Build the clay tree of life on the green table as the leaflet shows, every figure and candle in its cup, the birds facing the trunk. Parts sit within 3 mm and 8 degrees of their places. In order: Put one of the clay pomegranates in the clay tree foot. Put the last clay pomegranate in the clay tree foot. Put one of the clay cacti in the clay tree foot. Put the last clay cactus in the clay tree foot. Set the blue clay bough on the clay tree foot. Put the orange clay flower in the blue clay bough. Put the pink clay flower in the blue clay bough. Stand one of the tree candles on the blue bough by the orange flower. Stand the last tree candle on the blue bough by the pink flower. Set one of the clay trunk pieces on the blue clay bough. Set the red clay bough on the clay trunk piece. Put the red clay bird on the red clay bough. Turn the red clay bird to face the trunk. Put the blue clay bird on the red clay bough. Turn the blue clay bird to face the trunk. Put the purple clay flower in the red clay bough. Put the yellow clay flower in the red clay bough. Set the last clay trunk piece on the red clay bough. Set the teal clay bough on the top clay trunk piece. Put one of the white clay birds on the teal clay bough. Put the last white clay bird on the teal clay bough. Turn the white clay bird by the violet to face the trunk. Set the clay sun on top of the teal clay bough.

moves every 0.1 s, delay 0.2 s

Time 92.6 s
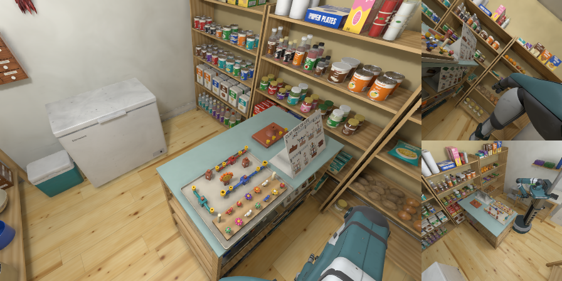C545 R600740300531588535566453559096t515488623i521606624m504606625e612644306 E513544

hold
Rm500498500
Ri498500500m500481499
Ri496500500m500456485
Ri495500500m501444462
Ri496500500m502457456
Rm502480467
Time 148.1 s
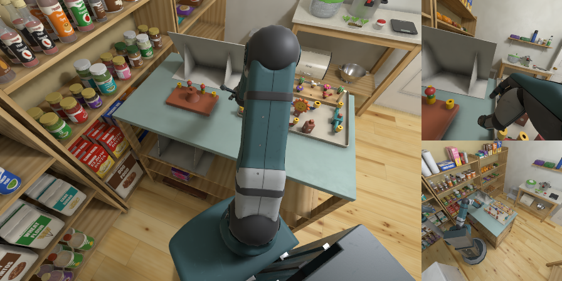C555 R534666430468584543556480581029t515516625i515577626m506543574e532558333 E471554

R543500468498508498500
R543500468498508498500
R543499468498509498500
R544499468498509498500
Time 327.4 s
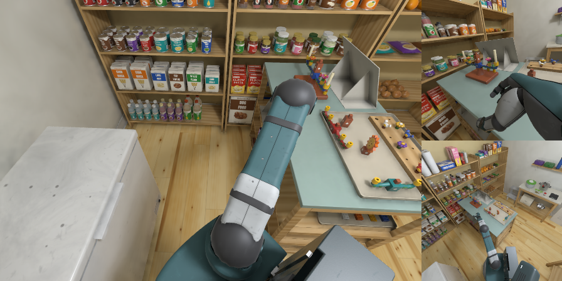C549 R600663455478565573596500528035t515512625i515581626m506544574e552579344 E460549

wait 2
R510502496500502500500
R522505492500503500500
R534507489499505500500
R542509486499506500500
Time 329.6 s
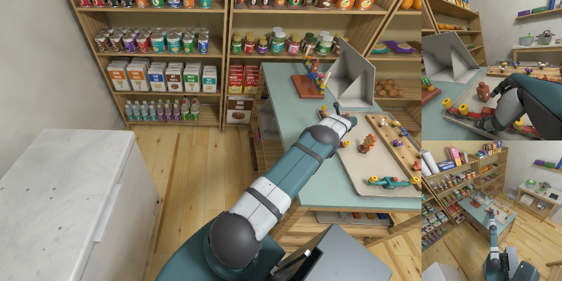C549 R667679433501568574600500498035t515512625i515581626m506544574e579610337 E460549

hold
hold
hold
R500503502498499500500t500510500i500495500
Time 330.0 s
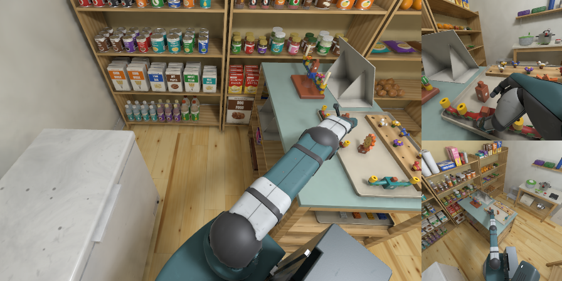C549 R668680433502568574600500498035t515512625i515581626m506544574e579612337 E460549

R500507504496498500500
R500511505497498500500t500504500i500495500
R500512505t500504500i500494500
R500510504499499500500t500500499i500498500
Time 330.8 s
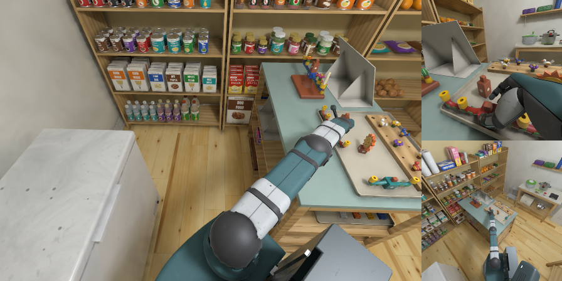C549 R668686435499571570600500501021t515522624i515572625m506544574e579621338 E460549

Rt500499500i500499500m500500501
Rt500503500i500496500
Rm500500502
Ri500496500
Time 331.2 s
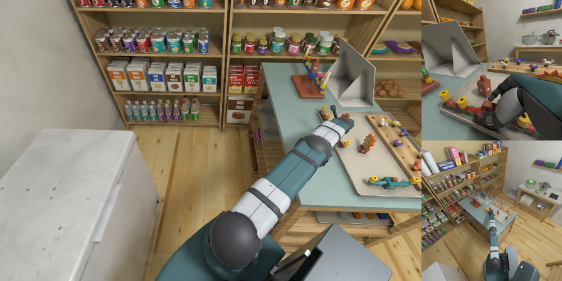C549 R668686435499571570600500501015t516525624i516567625m506544572e579621338 E460549

Rt500503500i500495500
Rt500504500i500495500
Ri500495500
Rt499503500i500495500
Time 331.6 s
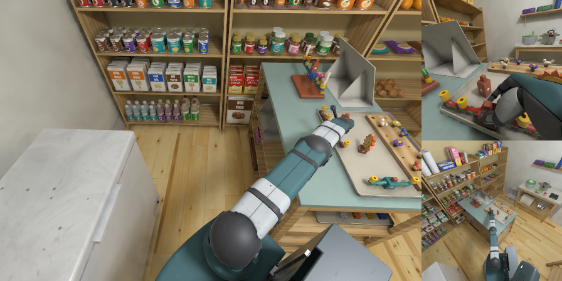C549 R668686435499571570600500501011t516527624i516564625m507543574e579621338 E460549

Rt500503500i500499500
Rt500503500
Rt500504500
Rt500499500i500497499
Rt500503499i501493498m500500499
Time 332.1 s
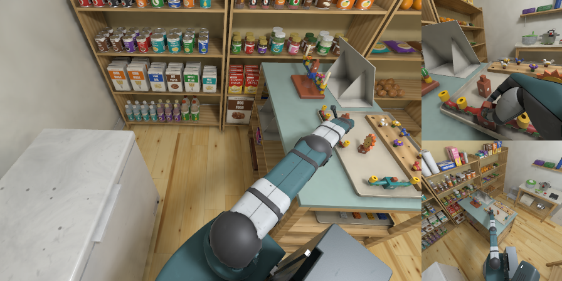C549 R668686435499571570600500501005t515532624i516561626m506544574e579621338 E460549

R500499500t500505498i501491497m500500497
R500493500t500506498i501492498
R499485500m500500497
R496476500t501507499i501494499m500500497
R491471501500499500500m500500497
R481470503500498500500t502507498i501494498m500500497
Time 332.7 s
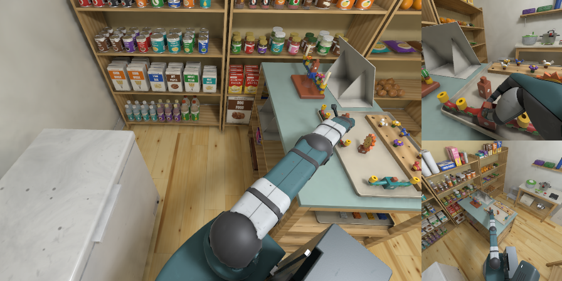C549 R668684435499571570600500501004t514532624i516558625m507544571e579619338 E460549

R470472505500497500500
R460473506500495500500m500500497
R453474507500495500500
R450475507499494500500
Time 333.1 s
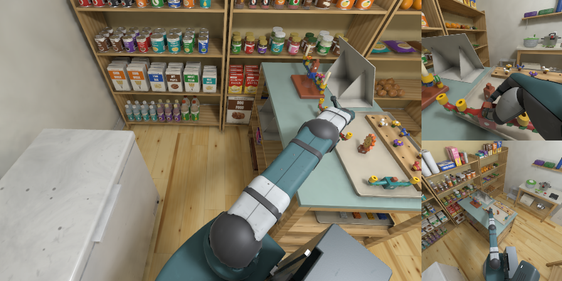C549 R662673436498571571600500503004t514532624i516559626m507544568e575603338 E460549

R449477508499494501500t503506499m500500497
R449478508500494501500
R449478509500493500500
R451479509499493500500
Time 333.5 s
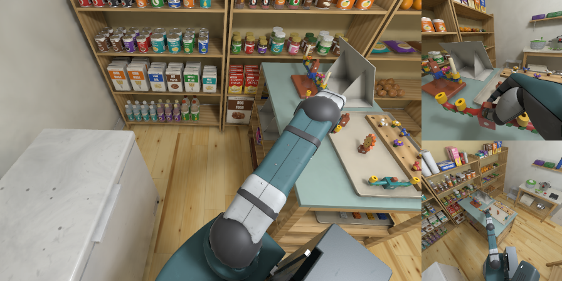C549 R640662439492571570599500511004t514532624i516559625m507544565e566584337 E460549

R455481508499494501500
R462484507500495501500
R469487506500496500500
R478491504500497500500
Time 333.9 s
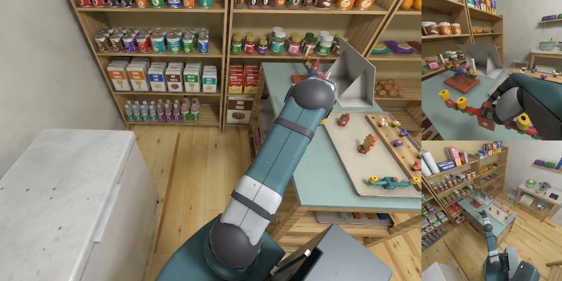C549 R623654441486571569598500519004t516532624i516559625m507544563e557573336 E460549

R486494503500498500500
R493497502
hold
hold
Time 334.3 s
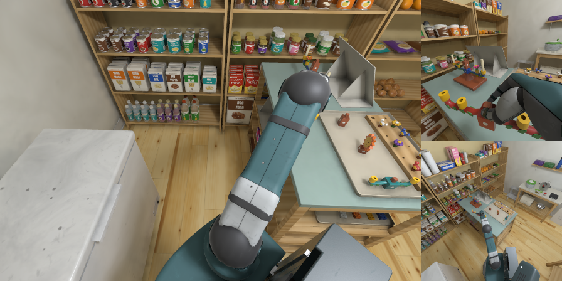C549 R611650443483571568597500525004t516532624i516559625m507544563e552568335 E460549

R499499500
B500500499
B503500496
B508500489
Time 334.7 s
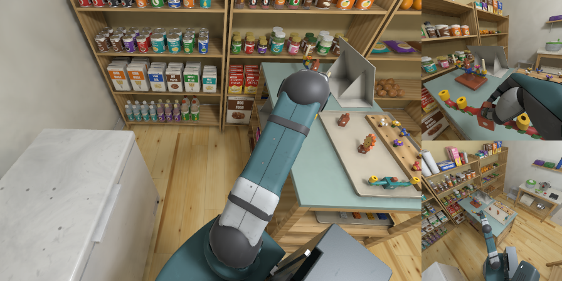C549 R610649444482571568597500525004t516532624i516559625m507544563e552568335 E460549

B514500482
B520500477
R500499500 B527500471
B532499465
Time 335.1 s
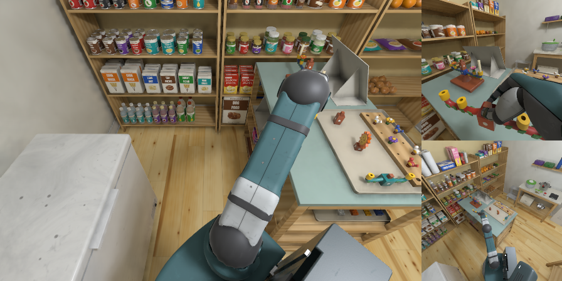C549 R610649444482571568597500525004t516532624i516559625m507544563e552568335 E460549

R500499500t500507498m500501500 B537499458
B542499452
B546499445
R500500500 B550499438
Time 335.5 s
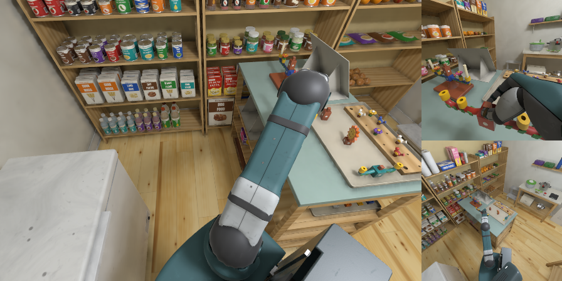C549 R610649444482571568597500525004t516532624i516559625m507544563e552568335 E460549

B553498432
B556498426
B558497421
B559497418
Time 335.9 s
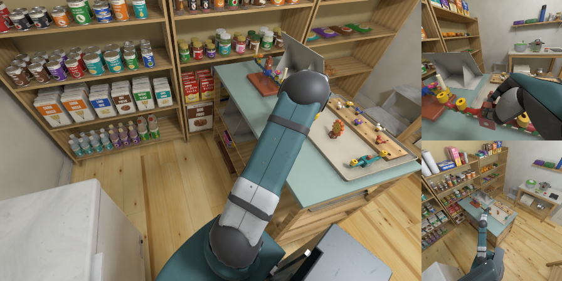C549 R611649444482571568597500525005t515532624i516559625m507545563e552568335 E460549

R501499499 B560496416
B561496416
B561496416
R500500500 B559496417
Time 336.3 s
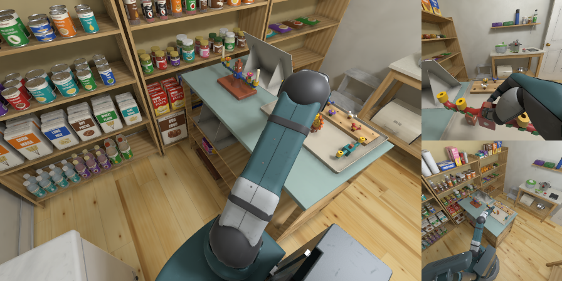C549 R611649443482571568597500525005t515532624i516559625m507545563e552568335 E460549

B557496419
B556496422
Rt503506498i501494498 B553497426
B550497431
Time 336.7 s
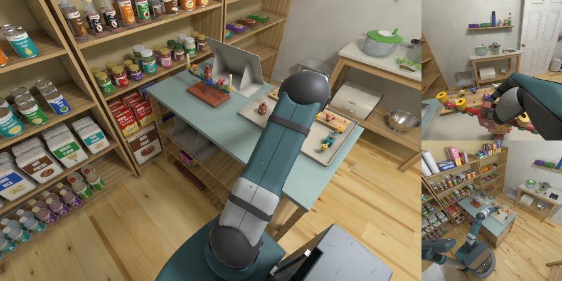C549 R611649443483571568597500525005t515532624i516559625m507545563e552568334 E460549

B546497436
R501499500 B541498442
R499499500 B536498450
B531498457
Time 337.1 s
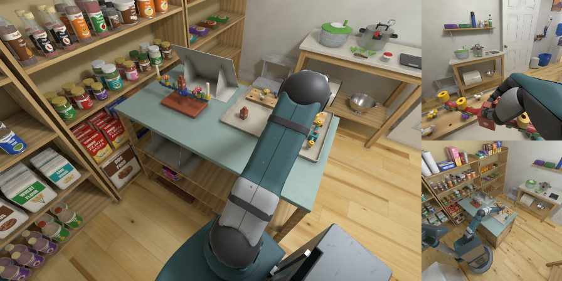C549 R611649443483571568597500525005t516532624i516559625m507545563e552568334 E460549

B526499465
R500499500 B520499474
B514499481
B507499488
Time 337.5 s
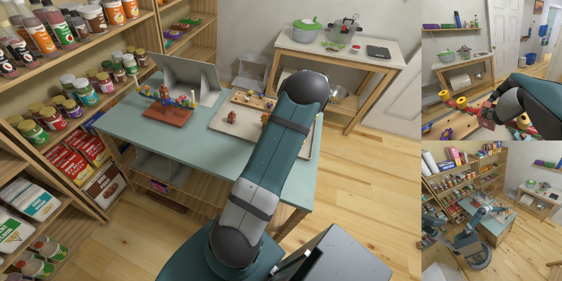C549 R611650443482571568597500525005t516532624i516559625m507545563e552568334 E460549

R499499499
hold
hold
hold
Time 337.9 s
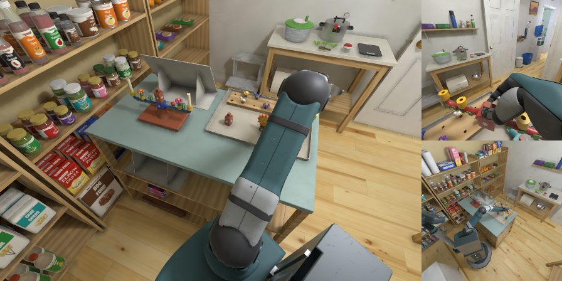C549 R610650443482571568597500525005t516532624i516559625m507545563e552568334 E460549

hold
hold
hold
hold
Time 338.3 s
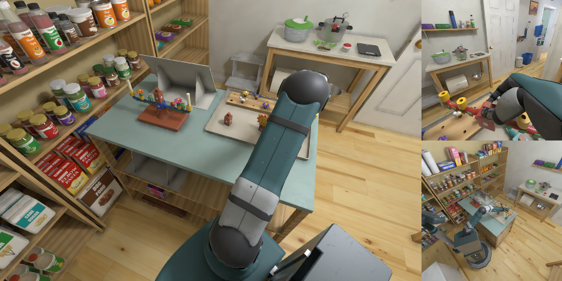C549 R610650444482571568597500525005t516532624i516559625m507545563e552568335 E460549

R489497501500498500500 B500500500
R476495502500497500500
R463493503500495500500
R455493504500494500500
